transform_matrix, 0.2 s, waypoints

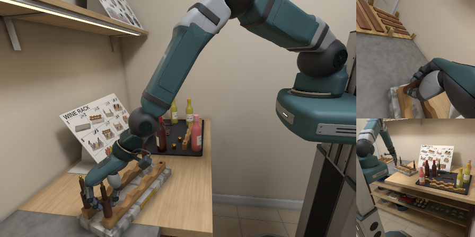R 601 364 108, 2 3 -100, 86 51 3, 15, tips 15 33 124, 21 62 125, 5 63 125. Base. Camera 306 652 462, 28 -90 -34, -96 -28 -4
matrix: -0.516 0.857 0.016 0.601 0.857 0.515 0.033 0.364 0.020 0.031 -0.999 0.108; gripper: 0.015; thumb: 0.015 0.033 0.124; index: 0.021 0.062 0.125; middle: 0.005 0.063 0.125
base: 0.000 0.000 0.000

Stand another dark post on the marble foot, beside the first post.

matrix: -0.517 0.856 0.024 0.602 0.856 0.515 0.040 0.364 0.022 0.041 -0.999 0.104; gripper: 0.000; thumb: 0.016 0.039 0.123; index: 0.021 0.058 0.124; middle: 0.005 0.061 0.125
